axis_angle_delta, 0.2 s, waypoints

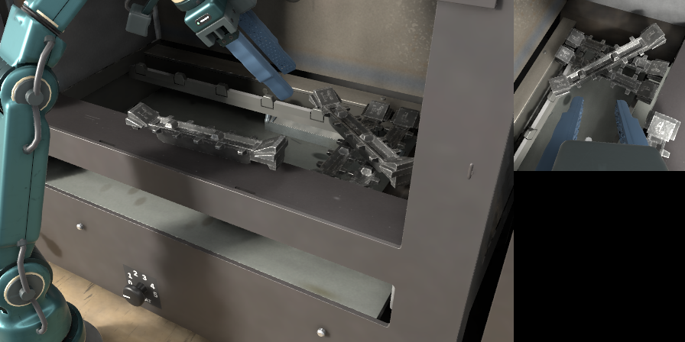R 339 48 195, 61 0 -79, -34 -90 -26, 34. Camera 173 -541 489, 18 80 -57, 97 -24 -3

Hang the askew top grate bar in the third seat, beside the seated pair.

position: 2.9 1.5 -1.3; rotation: 0.61 -0.04 -0.79 26.6
